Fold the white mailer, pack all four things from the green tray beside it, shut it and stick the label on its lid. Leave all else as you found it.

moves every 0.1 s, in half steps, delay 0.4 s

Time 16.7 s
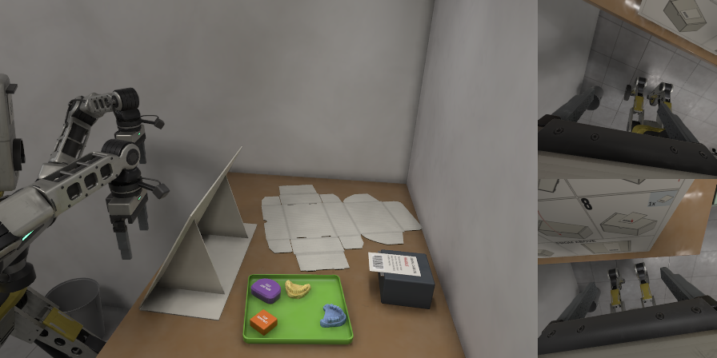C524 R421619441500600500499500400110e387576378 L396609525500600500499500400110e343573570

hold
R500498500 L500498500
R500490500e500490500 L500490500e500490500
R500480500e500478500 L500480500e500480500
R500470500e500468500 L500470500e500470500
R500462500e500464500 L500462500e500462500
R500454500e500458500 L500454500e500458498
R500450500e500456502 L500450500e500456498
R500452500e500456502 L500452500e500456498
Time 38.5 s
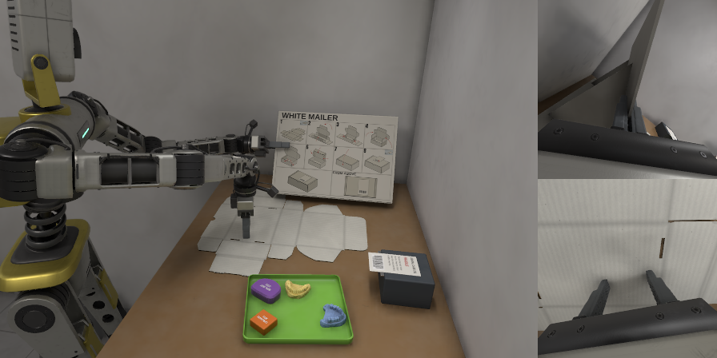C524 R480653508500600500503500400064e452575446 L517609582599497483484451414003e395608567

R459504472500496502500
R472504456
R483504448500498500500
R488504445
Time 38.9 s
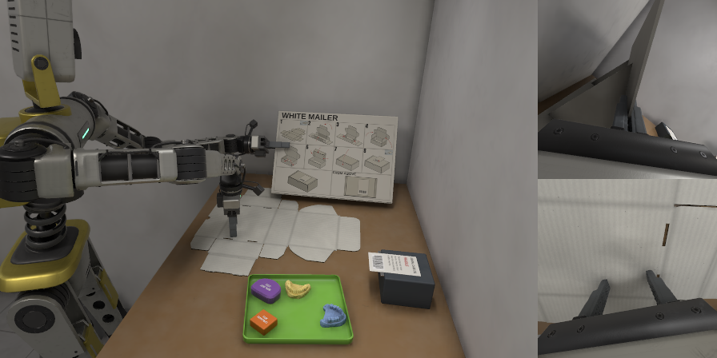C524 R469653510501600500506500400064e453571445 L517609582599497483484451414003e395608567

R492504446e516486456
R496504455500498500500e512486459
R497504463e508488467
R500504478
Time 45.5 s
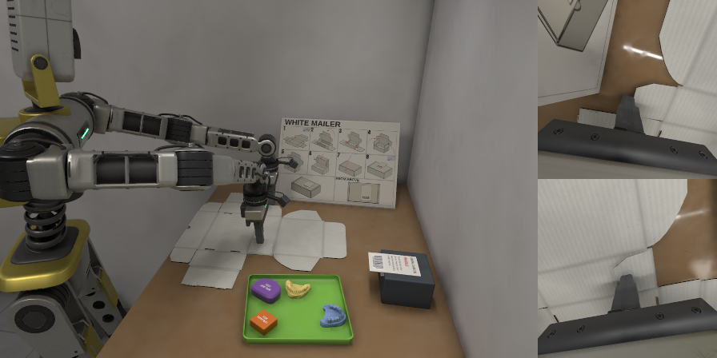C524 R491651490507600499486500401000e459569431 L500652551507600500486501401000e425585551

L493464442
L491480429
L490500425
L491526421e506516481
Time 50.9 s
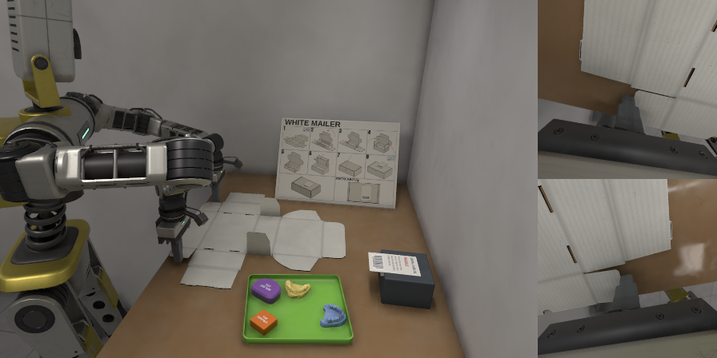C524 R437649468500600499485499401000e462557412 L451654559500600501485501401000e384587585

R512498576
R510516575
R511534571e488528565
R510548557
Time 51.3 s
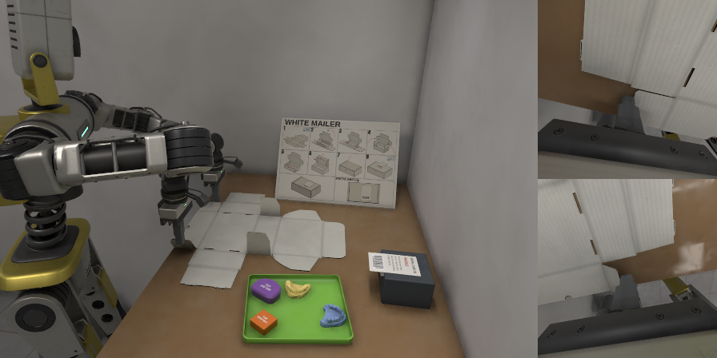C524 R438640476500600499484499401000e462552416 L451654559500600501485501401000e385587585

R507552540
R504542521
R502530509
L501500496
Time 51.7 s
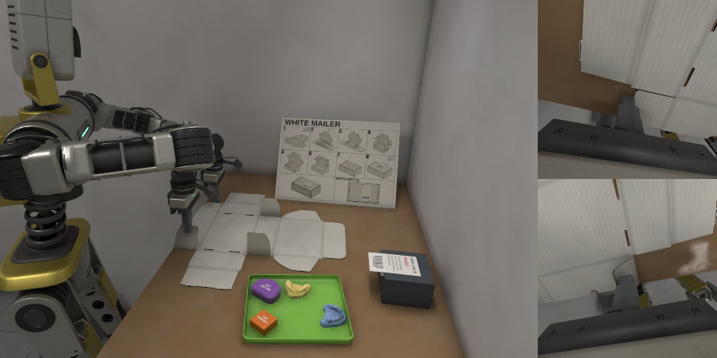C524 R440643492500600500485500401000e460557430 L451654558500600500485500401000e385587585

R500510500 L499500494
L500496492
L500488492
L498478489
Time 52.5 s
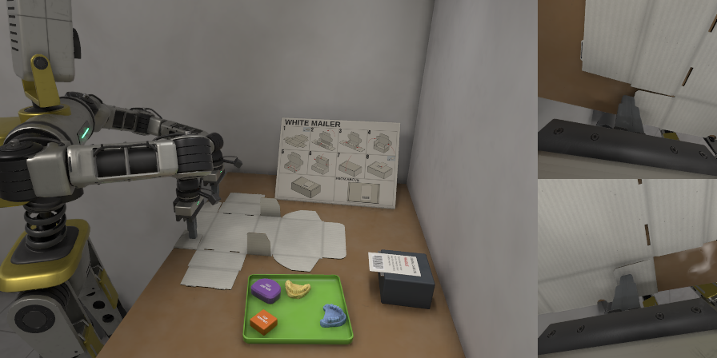C524 R441651497500600500485500401000e458564435 L450652558500600501486501401000e385587586

L491464439
L489482429
L488502424
L488526422
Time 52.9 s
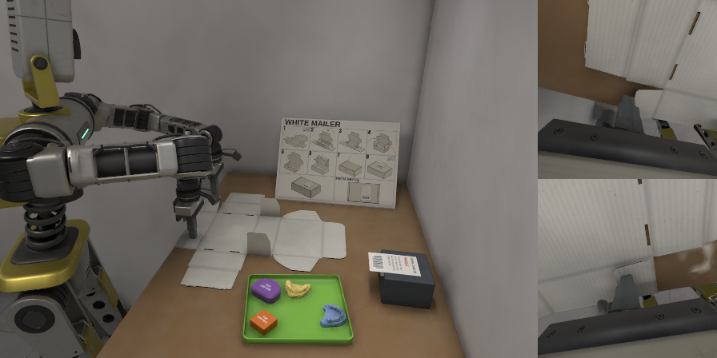C524 R441651497500600500485500401000e458564435 L450644555500600501486501401000e385584586

L492536427
L492548444
L495552460
L496544479
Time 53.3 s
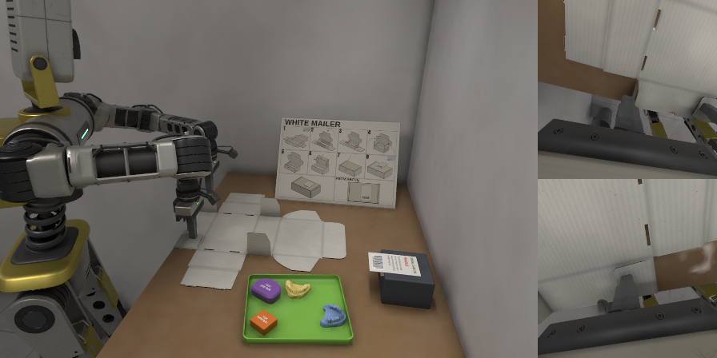C524 R441651497500600500485500401000e458564435 L448639542500600501485501401000e390585584

L498530491
L500516498
hold
hold
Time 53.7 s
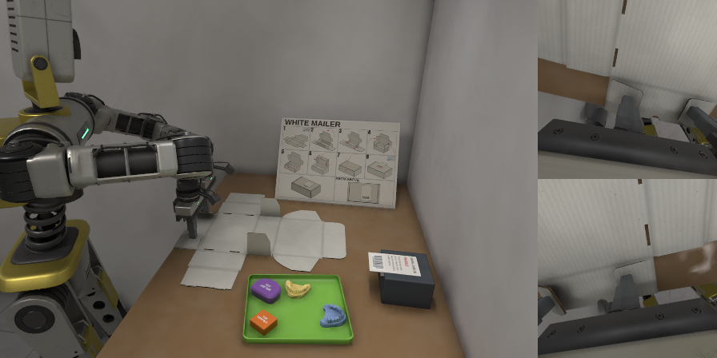C524 R441651497500600500485500401000e458564435 L446648529500600500485500401000e394592579

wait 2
R500486500 L500484500
R500460500 L502458500
R500432500e502454490 L502432500e510468510
R504422499500494500511 L498422500
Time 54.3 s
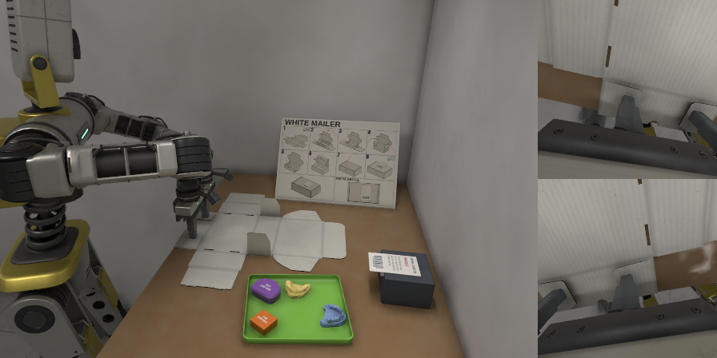C524 R441651497500600500485500401000e458564435 L446651528500600500485500401000e394593578

R534446494500464500500 L490444498
R567476488500432500522 L483474493
R582492485498418500500 L475500473500500498500
R582494485500416500515e506506477 L465516450499500494500
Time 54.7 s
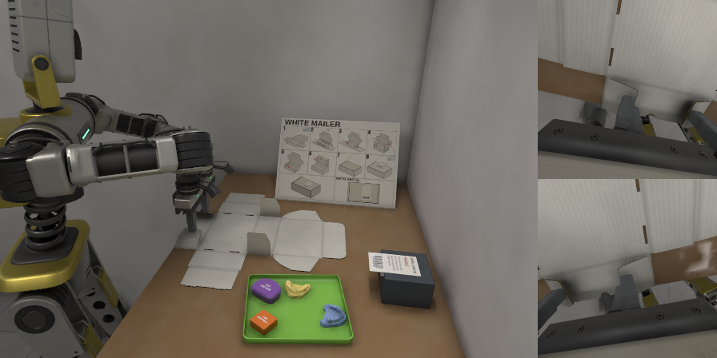C524 R441644497500600500485500401000e459559434 L446643528500600500485500401000e396590580

R580494485500416500500e504502476 L459524439498500491500
R580496485500416500527e504506480 L459524439498500491500
R578500484500418500500 L461524440500500492500
R577502482500422500527 L461522440500500492500
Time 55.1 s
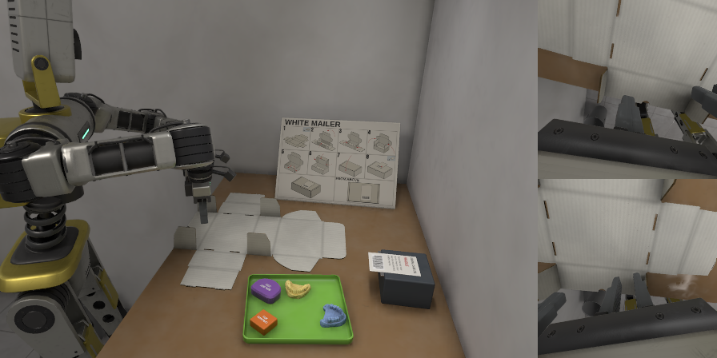C524 R453636495500600500526500403022e460556428 L442636525501600500485500401000e396588580

R576506478500422498500 L461522440498500491500
R574510473500426498504 L464522442498500491500
R567524450500448498500 L474520446
R554536433500474500487e504512458 L485516450498502498500
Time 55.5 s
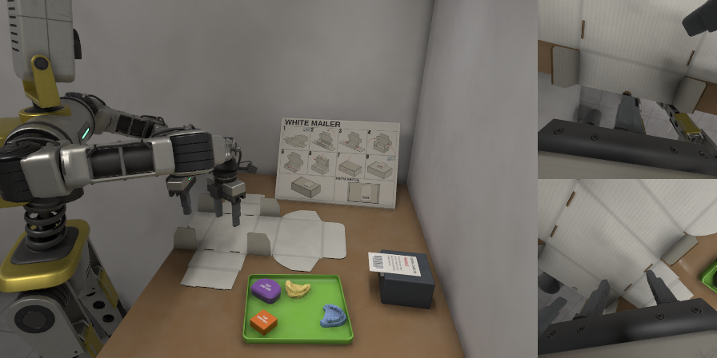C524 R470635492499600500577501436064e461558424 L434641512507600499485500401000e397594577

R532550447500490500500e502520470 L496512455500502498500
R512554478e499526494 L501510462
R501538496e499522504 L502506478
hold
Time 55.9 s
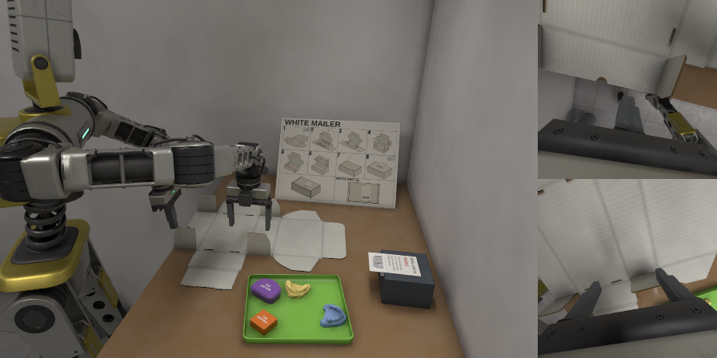C524 R486637485500600500598500480095e462562420 L426646500513599498485500401000e400601569

R498502500
hold
L500502498
R498500500 L501502484
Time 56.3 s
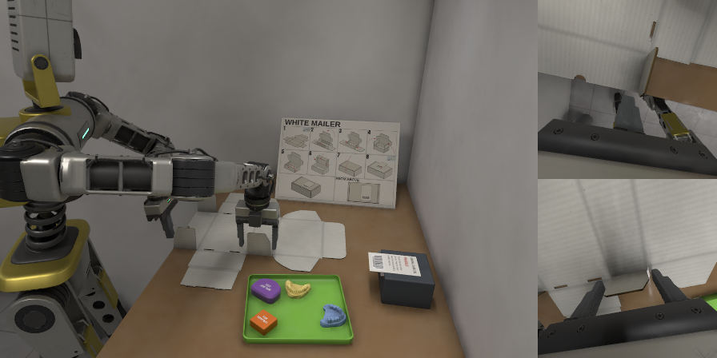C524 R490647478499600500599501485082e462567416 L426648492514599498484500401000e404605562

R496500499 L501500472
R492498500 L506500477
R487498502 L514500488
R485494503 L515494497498498498500
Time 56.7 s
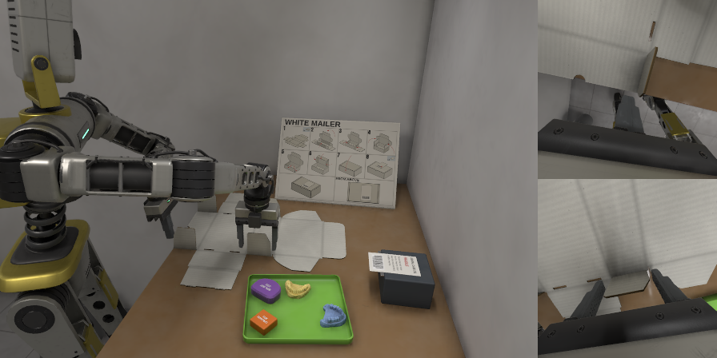C524 R490647478500600500599500485082e462567416 L426648491514599498484500401000e404606562

R483488503 L517486497499498494500
R479482504 L521478498498500489500
R473476505 L527472497497500485500
R462474507499498504500 L535472499496498479500
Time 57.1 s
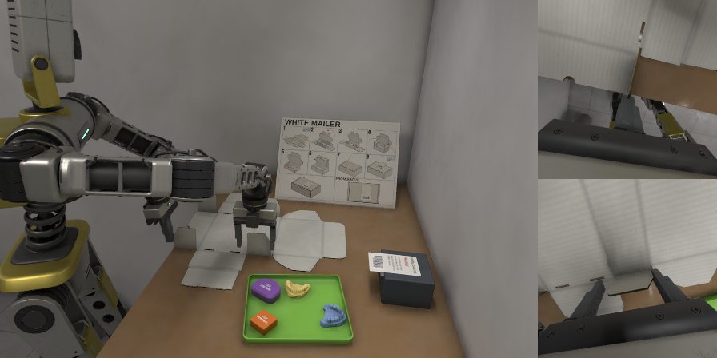C524 R489647478500600500599500484082e462566416 L427648487513599498484500401000e407607558

R454476507499498504495 L542472496497498475500
R449482509 L550478495497500471500
R450490507500498508492 L554484494496500469500
R450498507e500490500 L554490494495498471500
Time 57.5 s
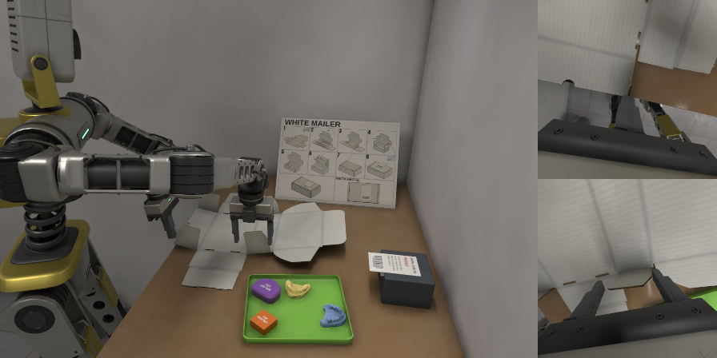C524 R487642478502600500599498484083e462563414 L429644487518598497484500401000e408606558

R452504505499500508493 L552494496495498471500
R454510506500500510500 L548496495495500471500
R458514504500498512500 L544498496495500473500
R465516503499500514500 L544504496496500477500
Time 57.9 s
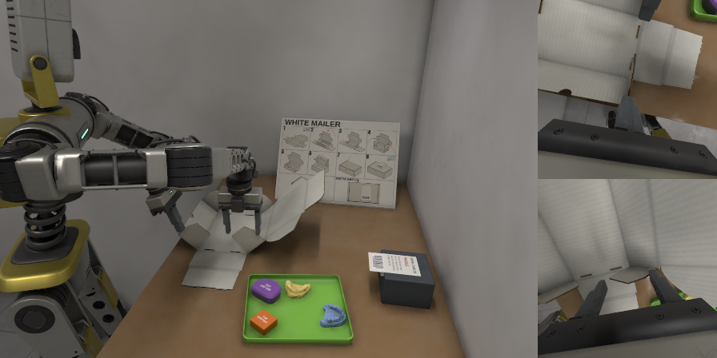C524 R479636479503600501599497485073e462559412 L437638485536593494484500401000e410604558

R467518502 L537508497498500479500e497500506
R471522503500500502500 L523508498499500485500
R475522501499498496500 L510508500498500489500
R484518501
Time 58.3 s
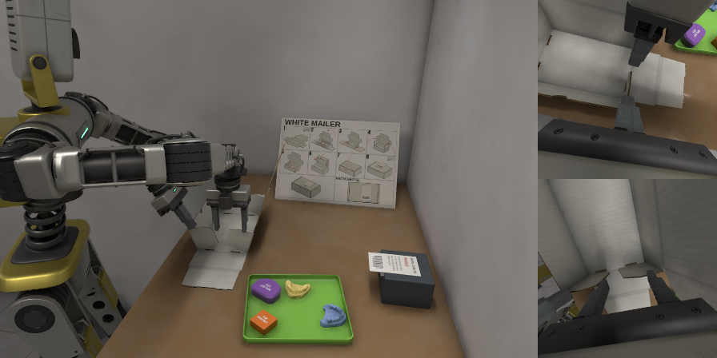C524 R471635481500600501599500485066e462558413 L446635484555583491485500401000e409603559

L500504508
R490516498499500504500 L493486535501500506500
L491468570502498511500
L503468600503500515500
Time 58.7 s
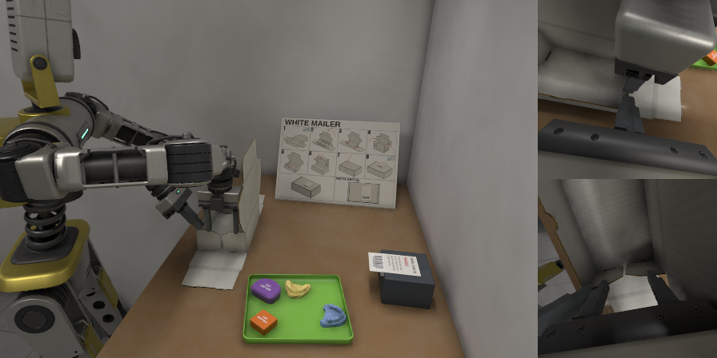C524 R466637481501600501599499485066e462558413 L451634483565575490485500401000e409603560

R492518499 L518486619504500519500e437430594
L526496629504500523500e431422585
L528498632503500527500
L528498630504500533500
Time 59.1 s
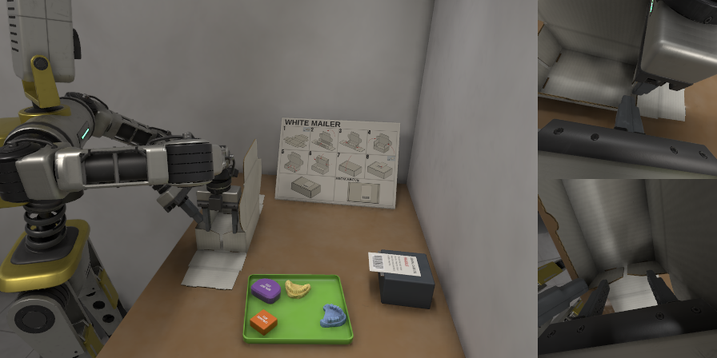C524 R465636482500600501599500485065e462558413 L450631491563577491485500401000e405600567

L529502628505500536500
L535508627505502536500
L540516624506502534500
L547528615507506530500
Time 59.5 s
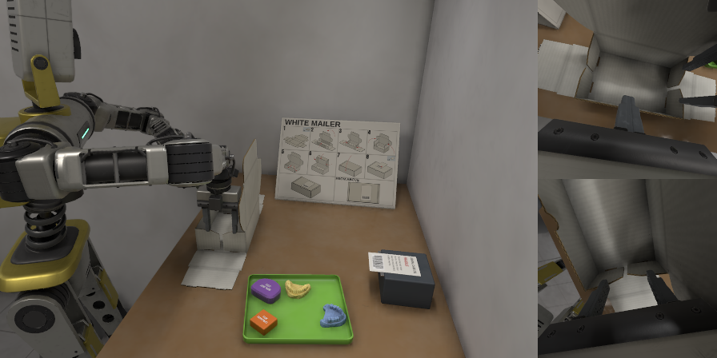C524 R465636482500600501599500485065e462558413 L455629518549587493485500401000e391584584

L555540608505508525500
L556548602506510523500
L555550596506510522500
L549554583505508517500
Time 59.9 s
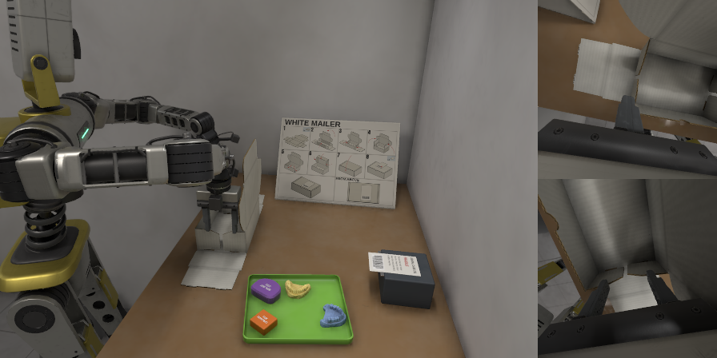C524 R465636482500600501599500485065e462558413 L462630545525597496484500401000e388577587

L540560567506506513500
L527562542504504509500
L515560517
L505542505
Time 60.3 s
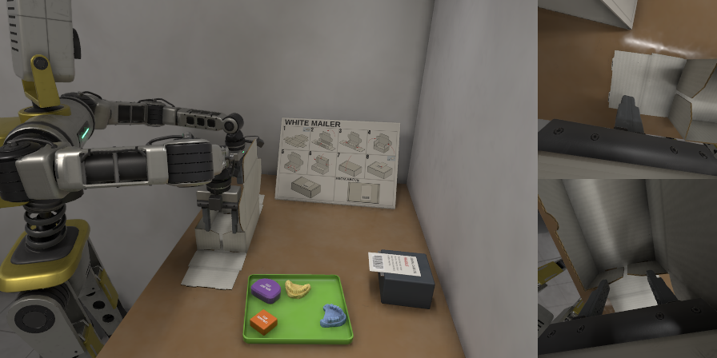C524 R465636482500600501599500485065e462558413 L474639568507600498478499402000e399579581

L502518500
L502504500
hold
hold
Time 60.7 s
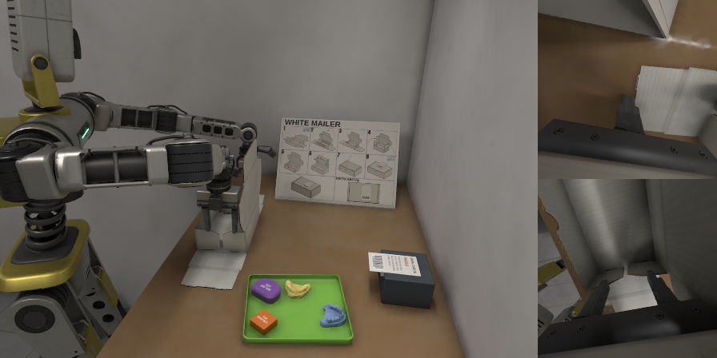C524 R465636482500600501599500485065e462558413 L480652578500600499475499403000e410583573

L498500491
L493500482
L494500487
L498500491500500500500
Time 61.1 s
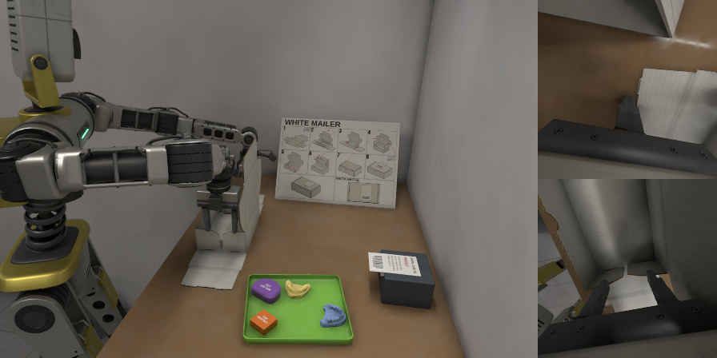C524 R465636482500600501599500485065e462558413 L480654578500600500475500403000e410584572

L501494492498500498500
L501486492497500493500e487490516
L500472490496502481500e463488536
L499460485493502470500e440486548
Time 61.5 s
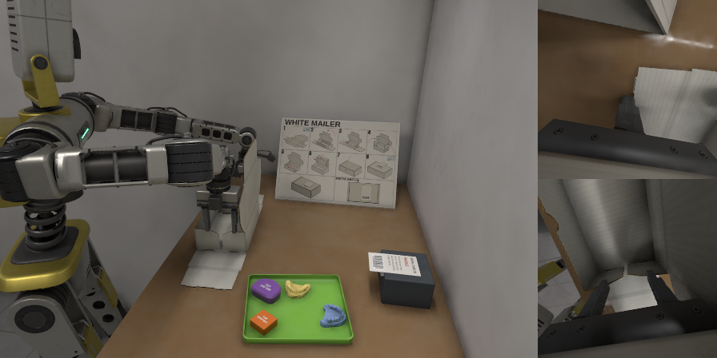C524 R465636482500600501599500485065e462558413 L479654576500600500475500403000e409584573

L498448477492500466500
L498442467493500464500
L496434455491500464500
L494430444491496464500
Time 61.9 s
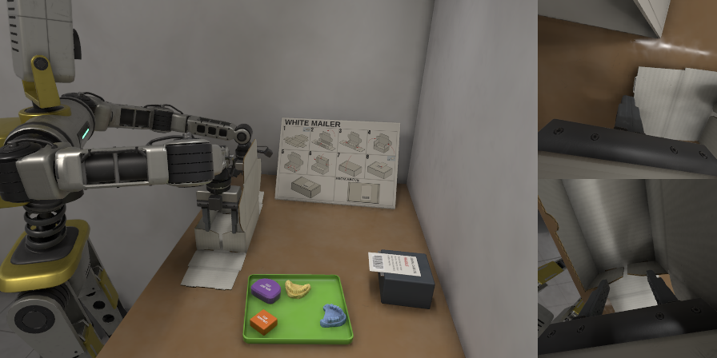C524 R465636482500600501599500485065e462558413 L479649575510599500476502403000e404583577

L495432432490492469500
L495436420488490477514
L499446420492492488500
L502458427494494497536
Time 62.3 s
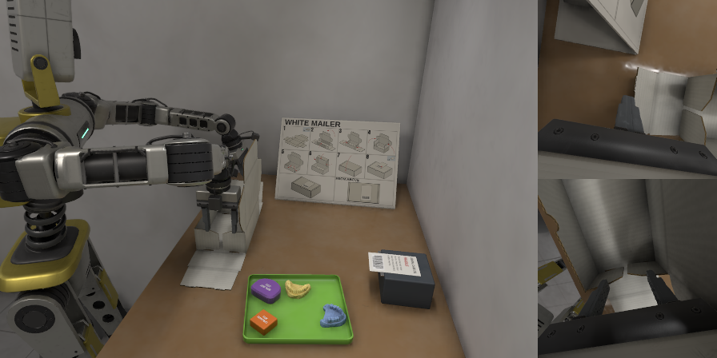C524 R465636482500600501599500485065e462558413 L478636569537593495478504403000e390579586

L503474433
L503488440498500500530
L502504447500500500500e527504489
L499518453500500500519
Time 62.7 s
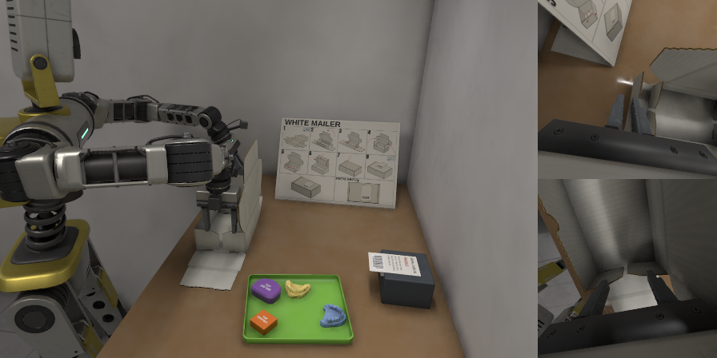C524 R465636482500600501599500484065e462558413 L477623553550587493485501401029e385577589

L497530461
L498542467
L498548477
L499550485500500502493
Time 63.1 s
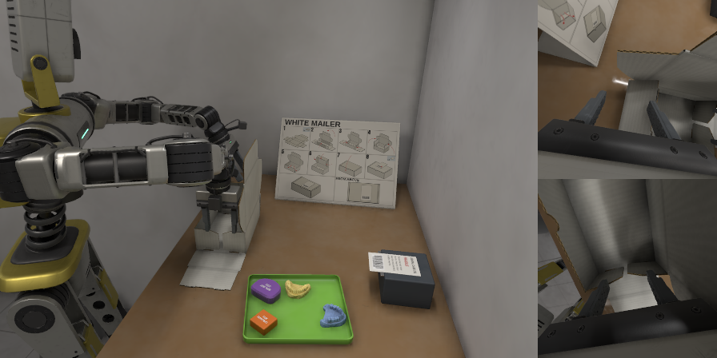C524 R465636482500600501599500484065e462558413 L477621540550586493485500401086e391578586

L499550485
L497546481502500500486
L499540484
L500536492500500500489
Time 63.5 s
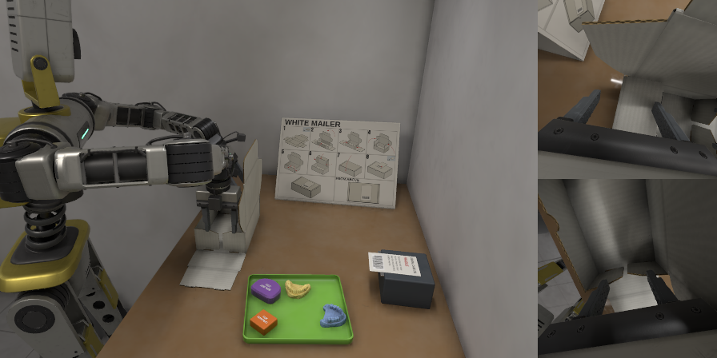C524 R465636482500600501599500484065e462558413 L476629533550586492485500401090e393582584

L498538498
L501534504500500502489
L501530506
L502526509500500500491
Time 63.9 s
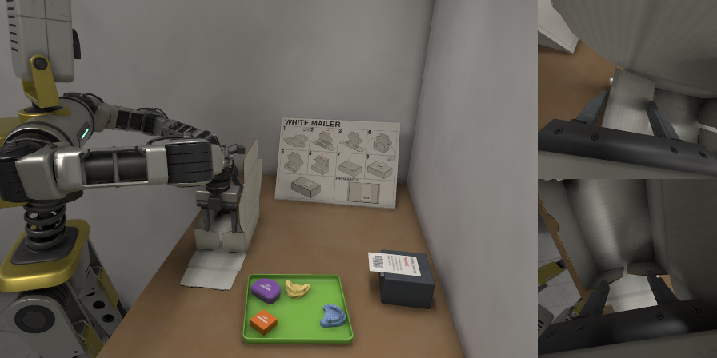C524 R465636482500600501599500484065e462558413 L476638530550586493485500401059e394587582

L502522511
L502518511500500500479
L503508517
L503504517502500500490
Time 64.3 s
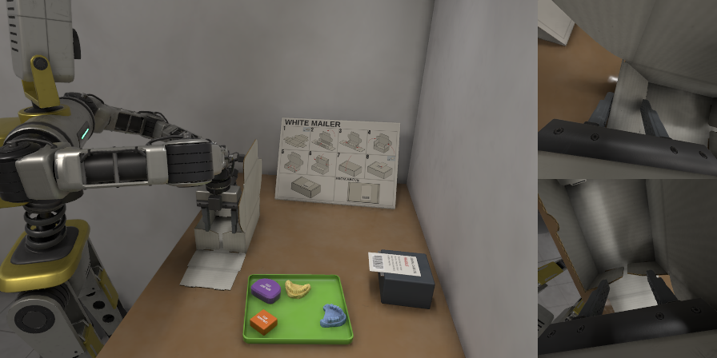C524 R465636482500600501599500484065e462558413 L476644531550587493486500401040e394589581

L503504519504500501490
L503502519506500501490
L503500515506498501490
L502498513506498501492
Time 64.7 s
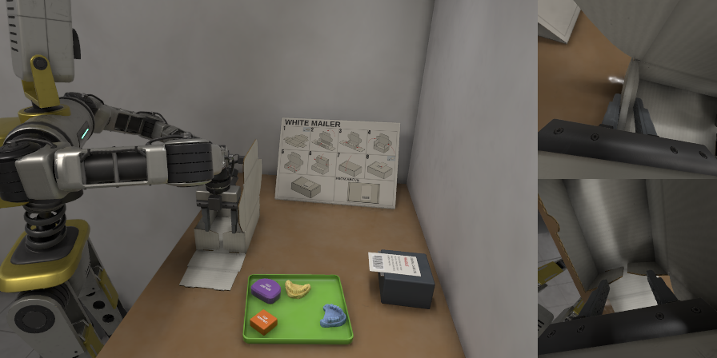C524 R465636482500600501599500484065e462558413 L476646533550586491485498401022e392590581

L502496509506498501494
L503494505504498501495e506490501
L504494503502500500495
hold
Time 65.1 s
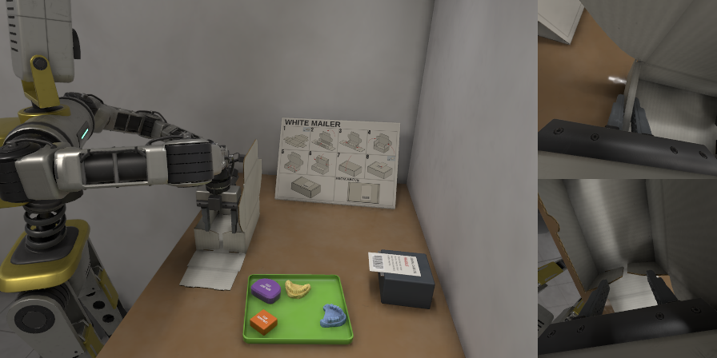C524 R464636482500600501599500485065e462558413 L476646534550586490485498401012e392589582

hold
L502506502500500500509
L502514502
L502524502
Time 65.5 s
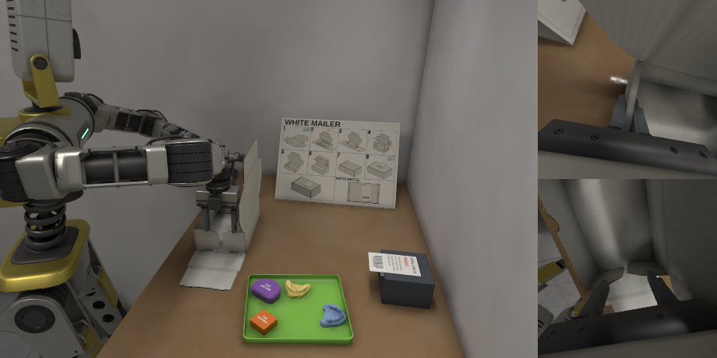C524 R464636482500600501599500485065e462558413 L476645534550587492485500401009e392588582

L502538502
L502546502
L500544502
L500534502
R496516497 L500532502
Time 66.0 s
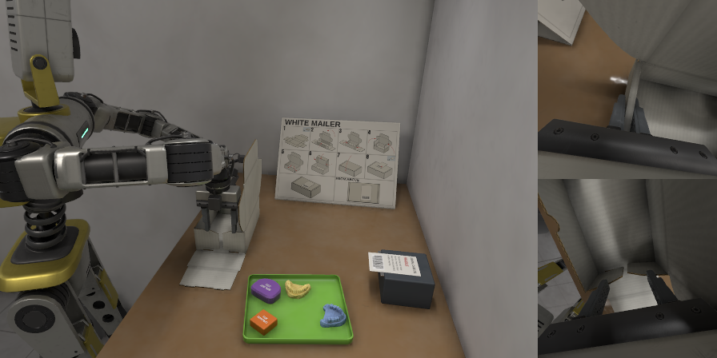C524 R464636482500600501599500485065e462558414 L476647535550586492485500401010e392589582

R498510502 L502530502500498500500
R497500506 L502528502500498500490
R495482505 L502520502
R494468499498504500491 L502510502
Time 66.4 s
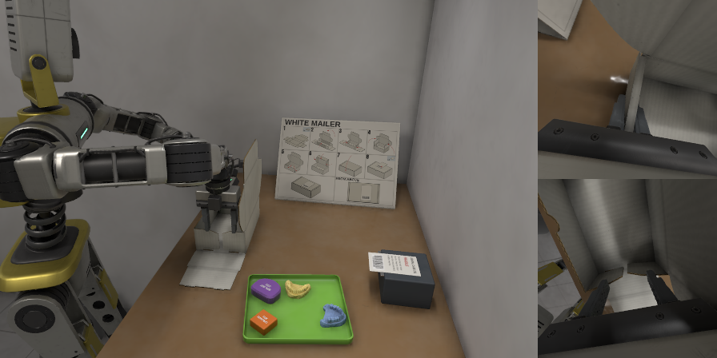C524 R464636482501600501599500485065e462558413 L476651535549587492485500401010e392590581

R495476475500532500500e499476475 L502508502
R493494450500560500491e498484455
R492506435500572500500e497492442
R492508433500576500491e494490438
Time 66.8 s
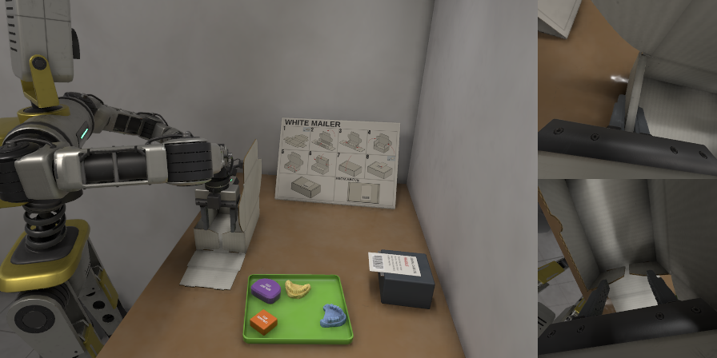C524 R463635482500600500599500485066e462557414 L476651535549587493485500401009e393590581

R492506435500576502500
R492504437500576502492
R492506437500576500500
R492508435500576500487
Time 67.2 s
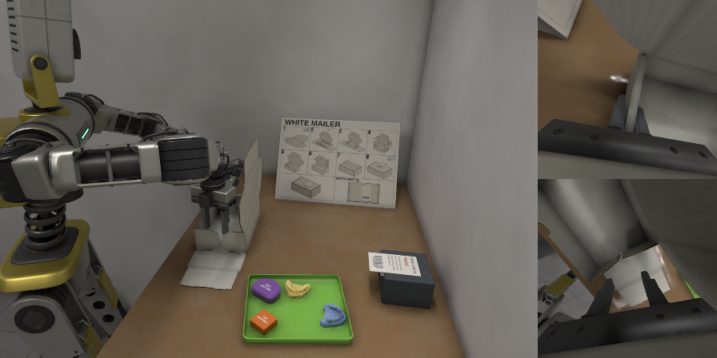C524 R462632473500600500587500450048e462553405 L476651535549587493485500401009e392590581

R493516429500576502500e479502439
R495530428500570502482
R499562431498548500500
R501588439498524500500
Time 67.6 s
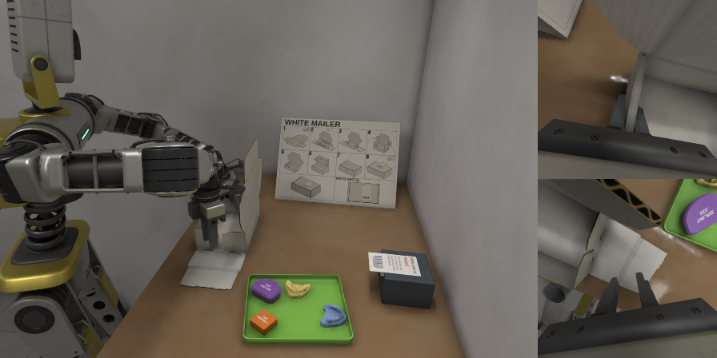C524 R460633459500600501546500411031e459553392 L476651535549587493485500401009e392591581

R503584462500508500500
R503562484
R503534496
R500512500
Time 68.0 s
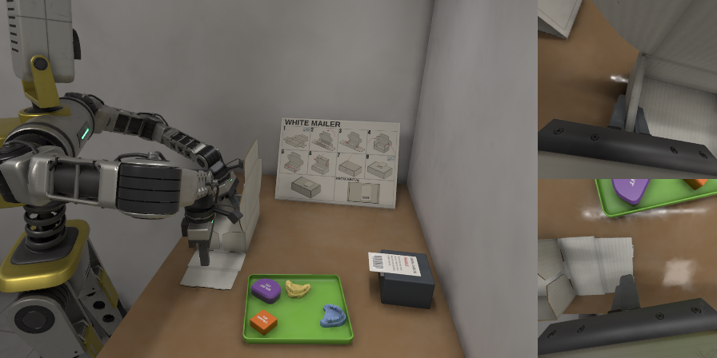C524 R459640444500600500500500400000e454556378 L476651535549587493485500401009e392591581

hold
hold
R500502508
R501502516e509494516
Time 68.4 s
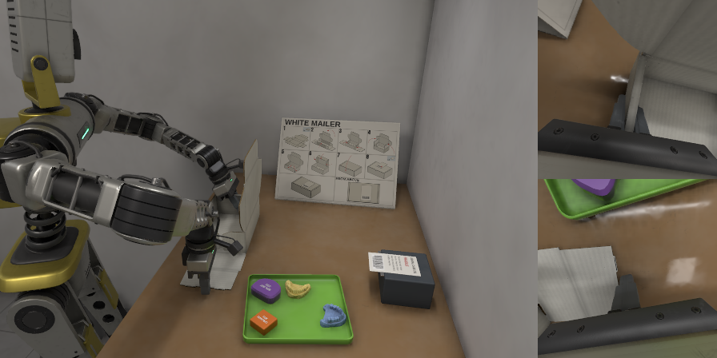C524 R459654439500600500496500400000e454563376 L476651535549587493485500401009e392591581

R501502516
R502500509
R501492506501500496500
R503482507500500490500
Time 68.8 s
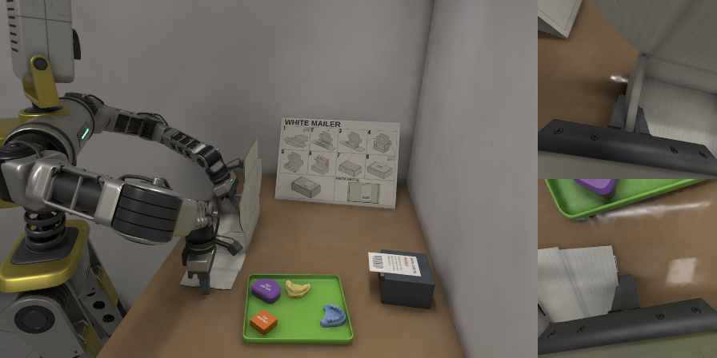C524 R459654439500600500496500400000e454563377 L476651535549587493485500401009e392591581

R502468511498500479500
R503454515496500469500
R506444523497500465500
R506436532497500463500
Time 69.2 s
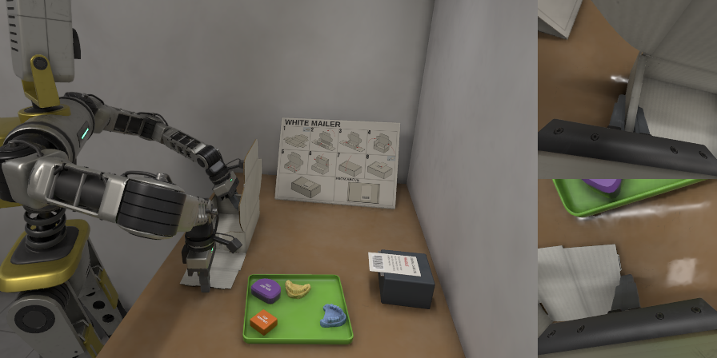C524 R459653440502600499496499400000e455562379 L477651535549587493485500401009e392590581

R508430544497502461500e520470557
R510428557499506463500e522466576 L498508498
R515430572502510470500e520466585
R518434579504510478514
